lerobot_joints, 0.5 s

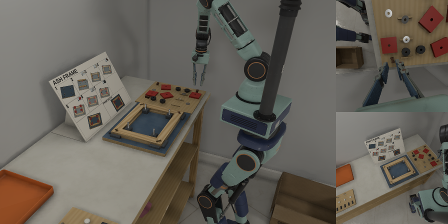R joints -14 39 -48 116 42 44 5, 422 -182 67, 0 0 -100, 91 42 0, 26. Torso joints 402. Base. Camera -371 1191 772, 51 -70 -50, -80 -61 4
{"j1.pos": -13.7, "j2.pos": 39.4, "j3.pos": -47.8, "j4.pos": 116.0, "j5.pos": 42.4, "j6.pos": 43.7, "j7.pos": 4.7, "grip.pos": 19, "t1.pos": 402.3, "forward.pos": 0.0, "left.pos": 0.0, "turn_left.pos": 0.0}

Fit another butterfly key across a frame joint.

{"j1.pos": -12.6, "j2.pos": 40.7, "j3.pos": -46.1, "j4.pos": 116.3, "j5.pos": 44.1, "j6.pos": 41.7, "j7.pos": 3.6, "grip.pos": 19, "t1.pos": 402.3, "forward.pos": -0.1, "left.pos": 0.1, "turn_left.pos": 0.0}
